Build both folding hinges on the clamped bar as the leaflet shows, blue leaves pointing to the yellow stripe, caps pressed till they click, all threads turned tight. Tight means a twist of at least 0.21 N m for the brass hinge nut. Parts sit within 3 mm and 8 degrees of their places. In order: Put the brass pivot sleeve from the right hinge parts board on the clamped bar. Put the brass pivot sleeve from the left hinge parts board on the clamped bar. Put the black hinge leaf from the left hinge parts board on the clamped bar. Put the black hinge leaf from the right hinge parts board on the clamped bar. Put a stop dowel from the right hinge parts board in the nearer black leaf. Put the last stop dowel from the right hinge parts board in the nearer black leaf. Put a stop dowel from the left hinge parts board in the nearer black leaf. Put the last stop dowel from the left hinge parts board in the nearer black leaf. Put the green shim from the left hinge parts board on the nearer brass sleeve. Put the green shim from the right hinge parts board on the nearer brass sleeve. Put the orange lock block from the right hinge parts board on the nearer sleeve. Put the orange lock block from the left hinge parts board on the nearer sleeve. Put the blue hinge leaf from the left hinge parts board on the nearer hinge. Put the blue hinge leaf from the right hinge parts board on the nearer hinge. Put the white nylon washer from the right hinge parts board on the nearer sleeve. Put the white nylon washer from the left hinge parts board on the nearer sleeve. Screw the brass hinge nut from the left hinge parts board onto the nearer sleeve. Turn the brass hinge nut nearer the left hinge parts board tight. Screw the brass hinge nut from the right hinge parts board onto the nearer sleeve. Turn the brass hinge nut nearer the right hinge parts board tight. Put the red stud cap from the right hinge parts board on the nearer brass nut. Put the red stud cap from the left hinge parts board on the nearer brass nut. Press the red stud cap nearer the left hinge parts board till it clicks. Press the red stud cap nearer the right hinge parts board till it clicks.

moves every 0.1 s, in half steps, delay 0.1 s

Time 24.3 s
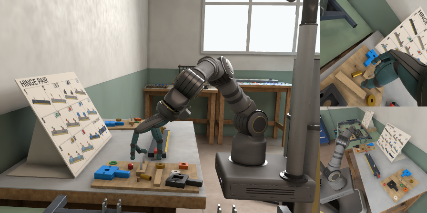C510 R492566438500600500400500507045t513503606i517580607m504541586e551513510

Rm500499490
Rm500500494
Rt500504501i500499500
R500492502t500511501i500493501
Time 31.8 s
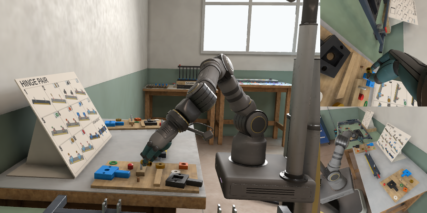C510 R493568433456584532441500419002t513528604i513549606m505537556e552511514

R500442502e504494507
R500432502e507492505
R500432502498502498500
R494450501491506490500
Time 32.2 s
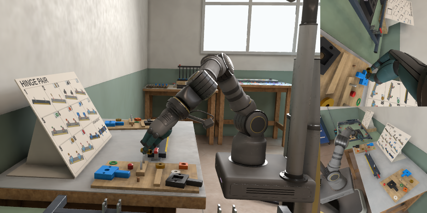C510 R493559433456584532441500419002t513528604i513549606m505537556e552510515

R487470499483512481500
R479488499474520467500
R473494498466524459500
R470496497459528454500
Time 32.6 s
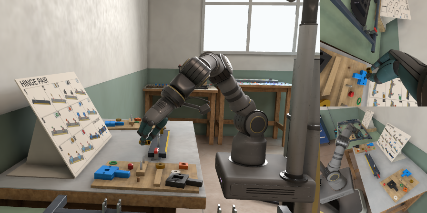C510 R491554433469591527435500424002t513528604i513549606m505537556e551511515

R470496496455528455500
R471498498451530456500
R471498498449528458500
R471498500448530461500
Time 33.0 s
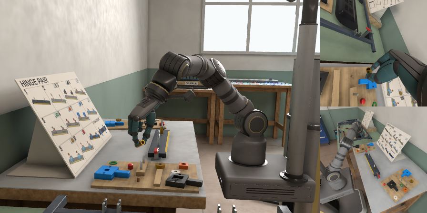C510 R488554431496600504424500436002t513528604i513549606m505537556e546515516

R471498500446528463500
R473500500444530463500e474518547
R473500500443528466500
R473502500441528468500
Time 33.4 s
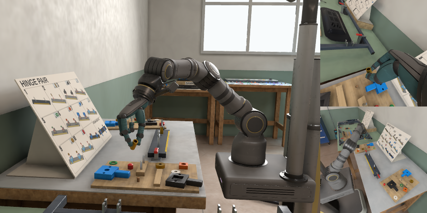C510 R484554430516595473414500449002t513528604i513549606m505537556e542518522

R475502500440528473500
R477504499439530475500
R480504501439528477500
R482504500447526481500
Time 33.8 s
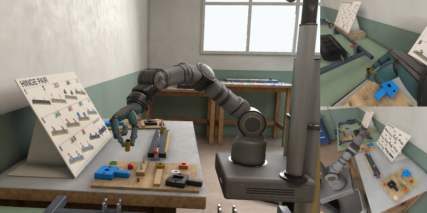C510 R480554428522577440406499465002t513528604i513549606m505537556e539520531

R484508502456520486500
R490530500472514492500
R496554501
R500574500
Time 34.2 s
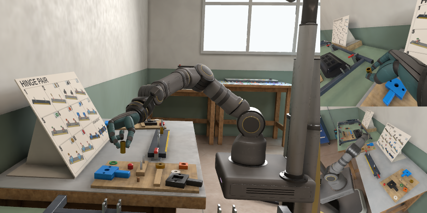C510 R477557427519558421403499476002t513528604i513549606m505537556e538521536

R500580500
R500572502
R500560502500500500500
R500544502
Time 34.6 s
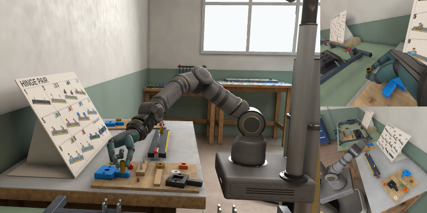C510 R477569427519557420403499476002t513528604i513549606m505537556e536523535

R500530502
R498516502
hold
hold
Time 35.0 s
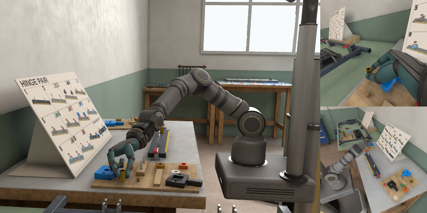C510 R477574427519557420403499476002t513528604i513549606m505537556e535524534

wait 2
R500504502
R500508502
R500512502
R500512502
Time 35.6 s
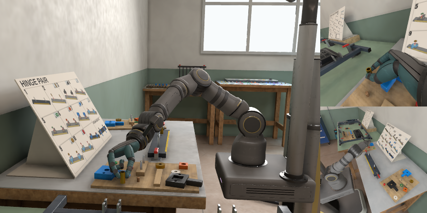C510 R477575427519557420403499476002t513528604i513549606m505537556e535525534

hold
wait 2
Rt501505499i501497499
Rt500501500i500499500
Rt500499500i500501500
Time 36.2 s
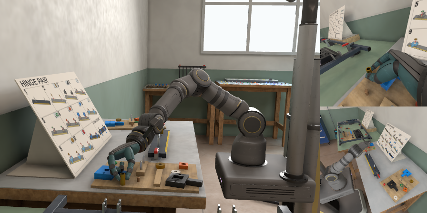C510 R477577427519557420403499476002t514528604i514549606m505537556e535525533

Rt499498500i499501500
R498498502t500498500i500502500
R497494507t500497500i500503500
R496486517t500493500i500508500m500500502
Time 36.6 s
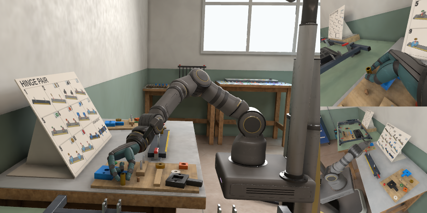C510 R477577427519557420403499476005t513526604i513551606m505537556e535525533

R494482526t500493500i500509500m500499503
R493478530
R495476530502500500500m500499503
R497474515517500504500m500501504
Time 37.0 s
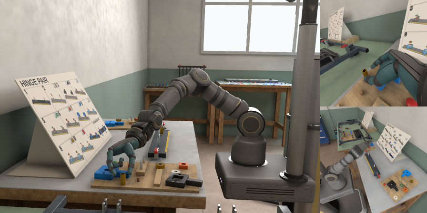C510 R476574431519557420403499476016t513520604i513560606m505536559e535525537

R500474500537500508500e527462465
R505472485552500513500
R506472482559500515500
R506468480559500515500
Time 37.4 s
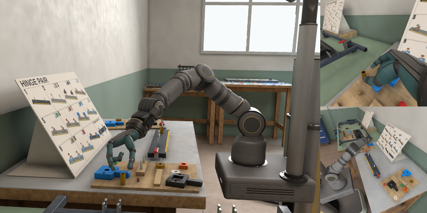C510 R476571431516573434403500476017t513519604i513560606m505537562e538520534

R506468480559500515500
R506470480559500515500
R506472480559500515500
R506472480559500515500
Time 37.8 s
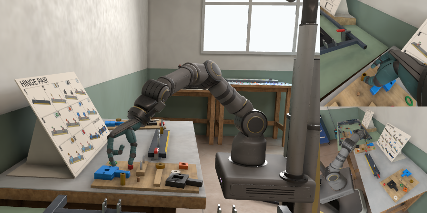C510 R477567429510592462403500476017t513519604i513560606m505537562e543517521

R506474480557502516500
R506480482550502513500
R507484486539502510500
R505490493524500505500
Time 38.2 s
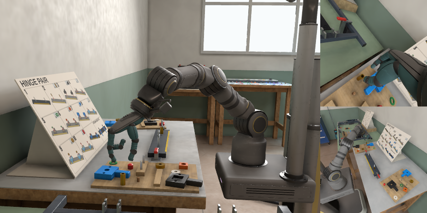C510 R478563426502600492403500476017t513519604i513560606m505537562e545521506

hold
hold
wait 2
Rt499499500i500501500m500500501
Rt499493501i500508501m499500510
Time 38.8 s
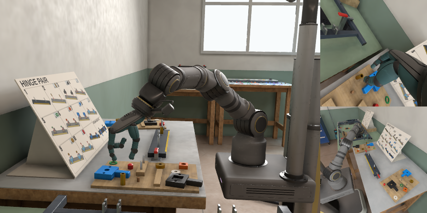C510 R478562426500600500403500476017t513519604i513561606m505537562e545525500

Rt499482501i501519500m498512529
Rt500475500i506525499m499531540
Rt501477498i506521498m499549533
Ri506512498m501541516
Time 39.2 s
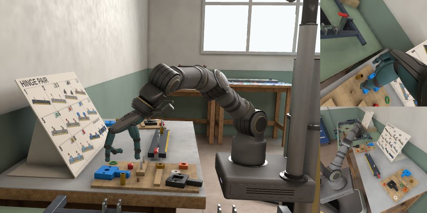C510 R478562426500600500403500476055t512500606i516582606m504552597e545524500

Rt500493498m502528503
hold
Ri500501500
hold
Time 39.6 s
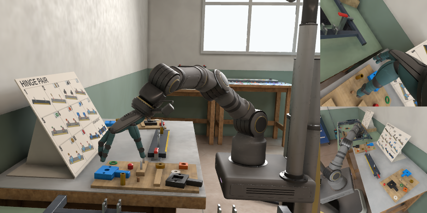C510 R478562426500600500403500476081t513490603i520589604m505589605e545524500

R498502502500498502500t500509501i500495501m500494500
R498506502500492502500t500515501i500489501m500488500
R498514502500484502500t500515501i500488501
R500520502500476500500t500512500i500492499m500488500
R499524504500472500500t500512500i500493499m500488500
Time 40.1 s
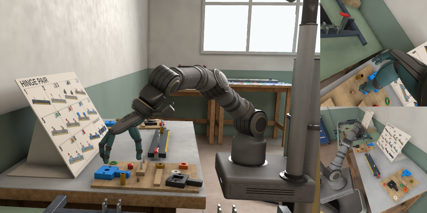C510 R478563426500600500404500473064t513502605i520578606m505580605e545524501

R500522502500474500500t500506500i500491500m500488500
R500518502500480500500t500506500i500489500m500495500
R500512502500486500500t500504500i500496500m500495500
Rt500503500i500496500
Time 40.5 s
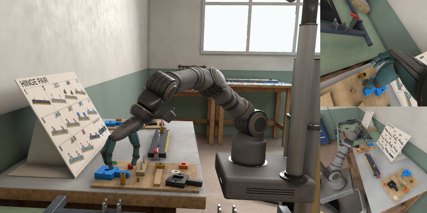C510 R478567426499600500409500459044t513511605i520568606m505567606e544523505

Rt500502500i500499500
Ri500498500
Rt500503499i500498499m500498499
Rt500501500i500499500m500499500
Rt500499500
R500500502t500501500i500498500m500498500
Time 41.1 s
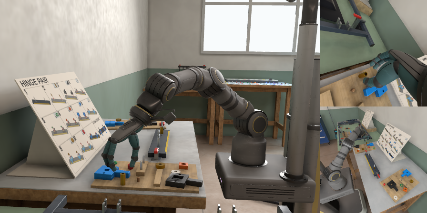C510 R478568426499600500410500456036t513515604i520564605m505564605e543523506

R498510502t500504500i500495500m500495500
R498520502i500494500m500495500
R498530502t500504500i500495500m500495500
R500532502t500504500i500495500m500495500
R500528502t500504500i500494500m500495500
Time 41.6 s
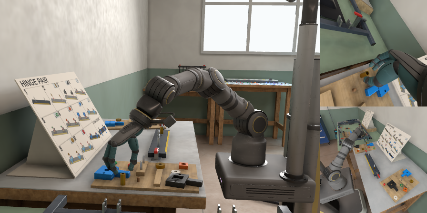C510 R478571426499600500410500456027t513519604i520559605m505559605e543523506

R500522502t500504500i500495500m500495500
Rt500504500i500494500m500495500
Rt500504500i500494500m500495500
Rt500504500i500494500m500495500
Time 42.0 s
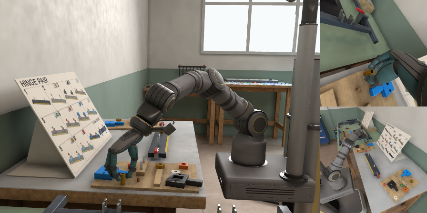C510 R478575426499600500410500456017t513523604i520553606m505553605e543524506

Rt500504500i500494500m500495500
Rt500504500i500494500m500495500
Rt500505500i500494500m500495500
Rt500501499i500498499m500499499
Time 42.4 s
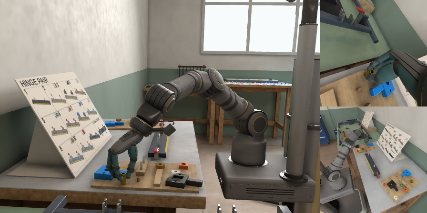C510 R478575426499600500410500456008t513527605i520546606m505547606e543524506

Rt500506498i499497498m500498498
R498498502t501510497i498496498m500497498
R498494502t502512497i499497498
R498486502t502510498i500499499
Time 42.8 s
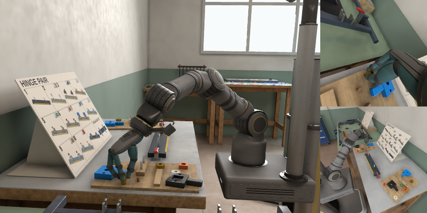C510 R478575426499600500410500456005t512526604i520543606m505546605e543524506

R500480500i500499499
R500474500t502509497
R500470502i499499499
R503458512e500492510
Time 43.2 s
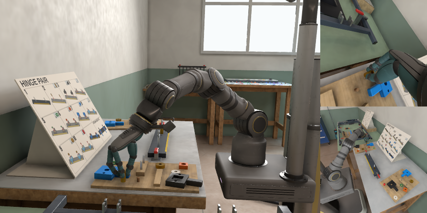C510 R478573426499600500410500456005t512527605i520543606m506546605e543523506

R508446525
R516436560
R526434597498500500500
R535444625
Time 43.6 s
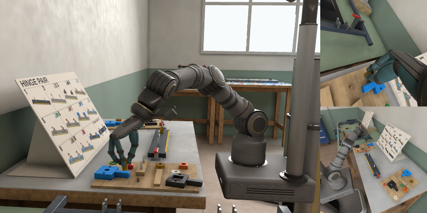C510 R479565429499600500410500456005t512527604i520543606m506546605e544520510

R540458641498500502500t503510497i500498498m499496498
R543472644t504511497i500498498
R543478644t504512496i499497498m499495497
R541486634i499497498
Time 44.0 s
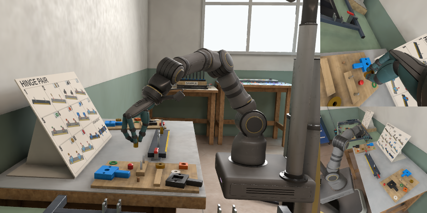C510 R485557450498600499410497456005t512527604i520543606m505546605e557505527

R536492623i499497498m500496498
R533500616t503511497i499497498e649476441
R532502624502500500500e644492422
R534496630500500502500e625504437
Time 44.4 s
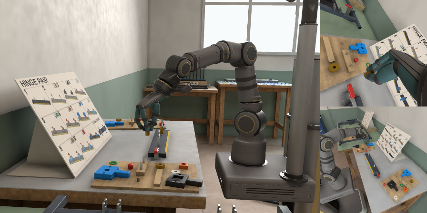C510 R492555471498600499410498456004t513527604i520543606m505545605e579497529

R535492625497500505500
R531496610
R524504587
R516510562
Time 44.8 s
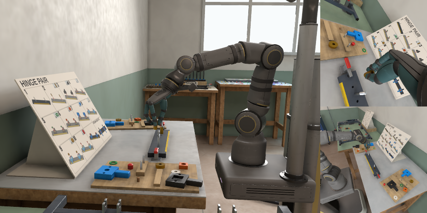C510 R497555492496600499410496456004t513527604i520543606m505545605e598498520

R511512539t502510497i499498498m500498499
R505512521t502509498i500499499
R502508510i500499499
Ri500499499
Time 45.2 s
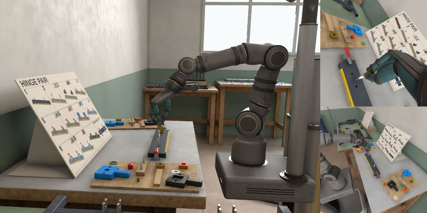C510 R500557500496600498410496456005t513527604i520543606m505546605e601499521

hold
hold
hold
hold
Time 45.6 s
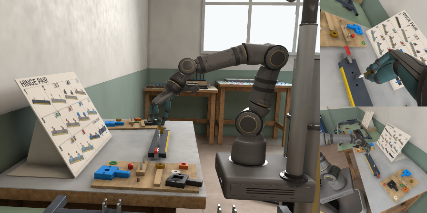C510 R500557500496600499410496456005t513527605i520543606m505546605e601499521

R498500500
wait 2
R498500500
R496500501498500498500
R496502499493500495500
R496504499492500494500
hold
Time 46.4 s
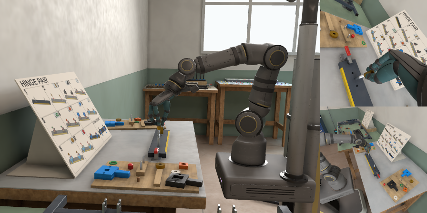C510 R500558500497600497410496456005t513527605i520543606m505546605e600499521

R498506500
R498506502
R498508502
R498510502
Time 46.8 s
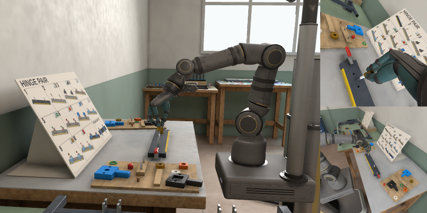C510 R500559500499600495410497456005t513527605i520543606m505546605e599498522

R498512500t502509497i499498498m500498499
R498514500
R500516500
R500516502
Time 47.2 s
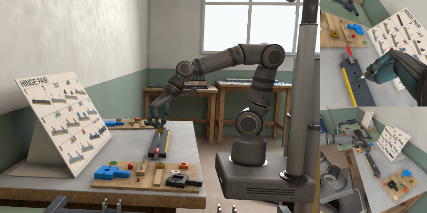C510 R499560500499600495410497456005t513528604i520543606m505546605e598498522

R498514502
R498514502
R498514502
R500514502
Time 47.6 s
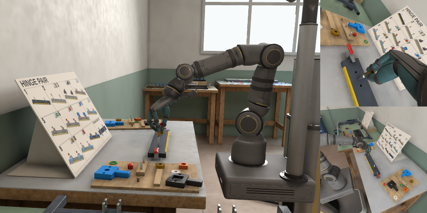C510 R499563500499600495410497456005t513528604i520543606m505546605e598498523

R498512500
R498512500
R498512500
R498514502
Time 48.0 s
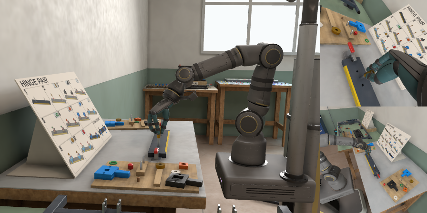C510 R499565500499600495410497456005t513528604i520543606m505546605e597498523

R500514502
R500516502
R500514500
R498514500
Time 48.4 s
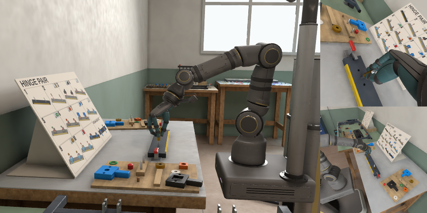C510 R500568500499600495410497456005t513528604i520543606m505546605e596498524

R498514500
R498514502
R498514502
R498514502
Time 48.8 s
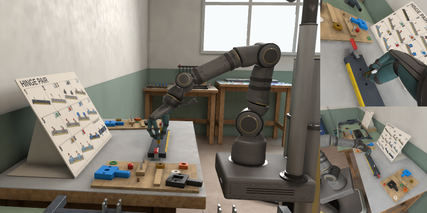C510 R500570499499600495410497456005t513528604i520543606m505546605e595497524

R500514502
R500514502
hold
hold
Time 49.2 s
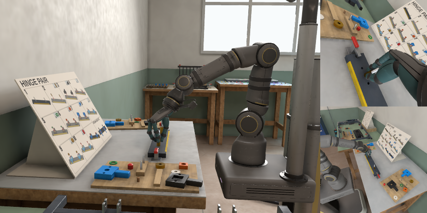C510 R500573500499600495410497456005t513528604i520543606m505546605e594497525

hold
R498500500i500499499m500499500
R498502500t501504499
Rt500499500i500501500m500500499
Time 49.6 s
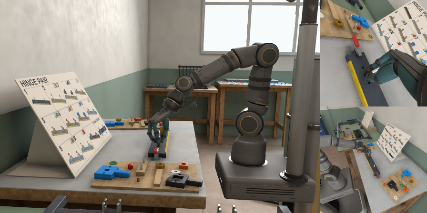C510 R500573500499600495410497456005t513528604i520543606m505546605e594497525

Rm500501499
R500498500t500499500i500502501m500502500
R500486502t501498500i500504501m500503501
R498468502t501497500i500505501m500504501
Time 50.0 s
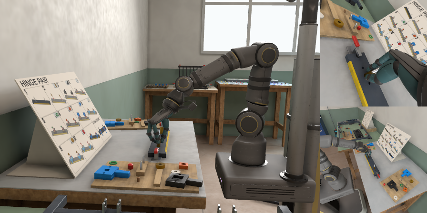C510 R499573499499600495410497456007t512525605i520543606m505548605e594497525

R498440502t501491500i500515499m500509500
R500420498500498500500t500487500i500525497m500513500
R504424474500490500500t500484500i499526497m500517500
R512444444500480500500t500482500i500522499m500518500
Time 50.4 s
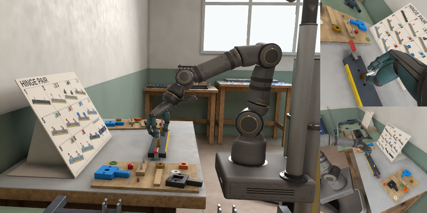C510 R499566499499600495410497456024t513518605i520554606m505556605e597498523

R518470401502468500500t500481500i500516501m500519500e495500495
R526486371502460500500t500481499i501515501m500519500
R532498351502454500500m500515500
R534504344502452500500t500494499i500507500
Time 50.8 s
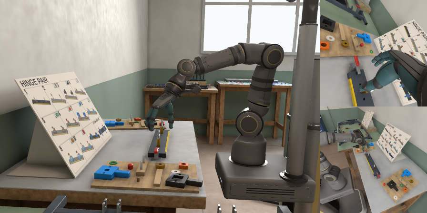C510 R502558486500600496418498443070t513496605i520580606m505578606e597498523

R534510343502452502500t500499500
R534514343502452502500
R534518343500452502500
R533524347500452500500
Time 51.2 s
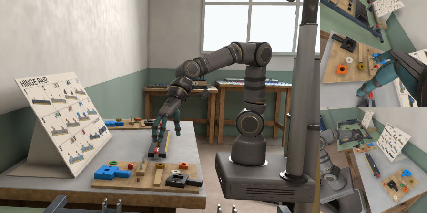C510 R508560460500600499437499423081t513491604i520586606m505587606e585497526

R528532362500456500500
R525542384500462500500
R518548416500470502500
R512548446500476502500
